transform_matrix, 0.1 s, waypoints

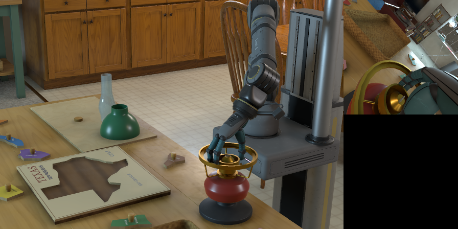R 409 328 147, -1 -1 -100, 100 1 -1, 64, tips 12 1 105, 18 78 105, 4 78 105. Base. Camera 1151 1360 720, -46 -82 -34, -87 49 1
matrix: -0.009 1.000 -0.012 0.409 1.000 0.009 -0.007 0.328 -0.006 -0.012 -1.000 0.147; gripper: 0.064; thumb: 0.012 0.001 0.105; index: 0.018 0.078 0.105; middle: 0.004 0.078 0.105
base: 0.000 0.000 0.000

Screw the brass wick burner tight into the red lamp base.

matrix: -0.374 0.927 -0.004 0.410 0.927 0.374 -0.001 0.328 0.001 -0.004 -1.000 0.147; gripper: 0.065; thumb: 0.012 0.000 0.105
base: 0.000 -0.001 0.000
